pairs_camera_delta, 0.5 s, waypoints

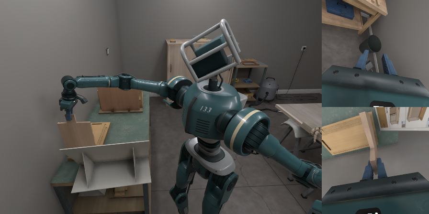R -506 58 973, -22 86 46, 5 49 -87, 12. L 360 353 393, -60 78 -18, -80 -60 2, 40. Base. Camera 840, 0 -87 -49

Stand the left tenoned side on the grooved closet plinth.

R: position x=+1 y=+10 z=+6 rotation rx=-0.1 ry=+0.0 rz=+0.0 grip=+10 | L: position x=+0 y=+0 z=+0 rotation rx=+0.0 ry=+0.0 rz=+0.1 | base forward=+0 left=+0 turn_left=+0.0
